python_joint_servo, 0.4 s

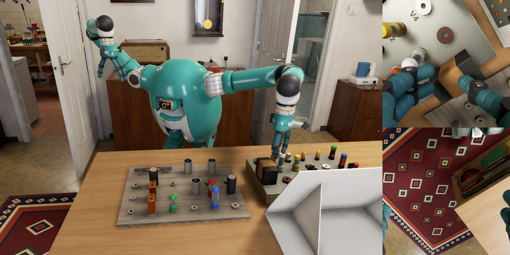R joints 23 134 47 118 -34 96 148, 301 -219 314, 0 0 -100, 0 100 0, 126, tips 0 -75 146, 12 74 147, -12 74 147. L joints 123 118 -93 89 -76 96 -10, 390 591 161, -2 0 -100, 99 -12 -2, 27, tips 0 23 145, 12 -22 147, -12 -22 146. Torso joints 377. Base. Camera 1225 681 610, -81 -41 -41, -46 89 0
right.servo_j([0.408, 2.347, 0.816, 2.054, -0.602, 1.682, 2.589])
right.gripper.move(0.126)
right.move_thumb(0.000, -0.075, 0.146)
right.move_index(0.012, 0.074, 0.147)
right.move_middle(-0.012, 0.074, 0.147)
left.servo_j([2.145, 2.064, -1.616, 1.555, -1.328, 1.678, -0.172])
left.gripper.move(0.027)
left.move_thumb(0.000, 0.023, 0.145)
left.move_index(0.012, -0.022, 0.147)
left.move_middle(-0.012, -0.022, 0.146)
torso.move(0.377)
base.move(0.000, 0.000, 0.000)

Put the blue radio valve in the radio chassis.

left.servo_j([2.109, 1.826, -1.577, 1.473, -1.310, 1.636, -0.060])
left.move_thumb(0.000, 0.022, 0.144)
